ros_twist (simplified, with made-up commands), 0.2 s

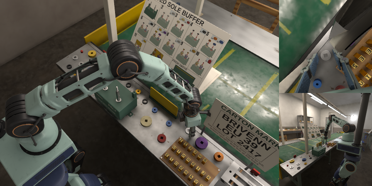R 560 -318 27, 12 -8 -99, -56 -83 0, 49. Base. Camera 36 -508 1060, 40 41 -82, 72 -70 0

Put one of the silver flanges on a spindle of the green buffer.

twist: {linear: {x: 0.000, y: -0.002, z: -0.008}, angular: {x: 0.00, y: 0.00, z: 0.00}}
gripper: {position: 0.049}
cmd_vel: {linear: {x: 0.000, y: 0.000}, angular: {z: 0.00}}
